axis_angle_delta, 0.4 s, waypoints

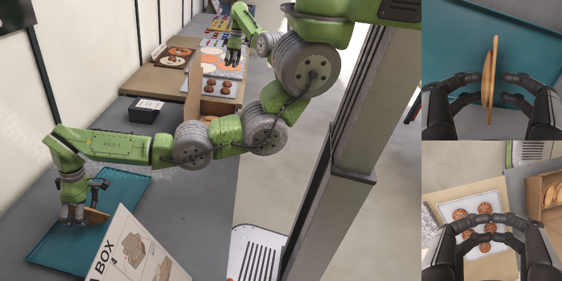R 404 -545 193, 0 14 -99, 2 99 14, 0, tips 19 -7 130, 18 6 131, -18 6 130, -18 -7 130. L 570 390 34, -2 6 -100, -32 95 6, 32, tips 19 24 130, 18 -24 130, -18 -24 130, -18 24 130. Base. Camera 95 776 697, 23 -78 -58, -94 -32 7

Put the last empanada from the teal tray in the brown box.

right position: 0.0 0.0 0.0; thumb: 0.0 0.2 -0.1; index: 0.0 -0.2 -0.2; middle: 0.0 -0.1 -0.1; ring: 0.0 0.1 -0.1
left position: 0.2 -0.6 -0.5; rotation: -0.93 -0.38 0.01 3.6; gripper: 2.2; thumb: 0.0 -0.4 -0.1; index: 0.0 0.6 -0.2; middle: 0.0 0.6 -0.2; ring: 0.0 -0.6 -0.2
base: 0.0 0.0 0.0
